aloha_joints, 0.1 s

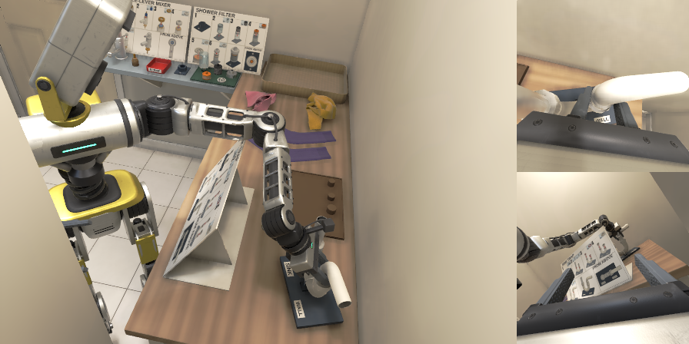R joints -49 10 -2 129 -60 58 -87, 215 -59 136, 46 85 26, 85 -34 -41, 110. L joints 93 57 -102 87 -132 76 90, 576 443 163, 44 52 -73, 77 -64 1, 38. Torso joints 468. Base. Camera 878 -15 923, -61 43 -67, 50 86 10
[1.615, 0.992, -1.781, 1.522, -2.296, 1.322, 1.567, 0.35, -0.852, 0.177, -0.040, 2.252, -1.048, 1.020, -1.523, 1.00, 0.468, 0.000, 0.000, 0.000]

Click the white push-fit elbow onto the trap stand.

[1.618, 0.994, -1.774, 1.516, -2.275, 1.322, 1.550, 0.26, -0.853, 0.177, -0.040, 2.254, -1.048, 1.020, -1.523, 1.00, 0.468, 0.000, 0.000, 0.001]
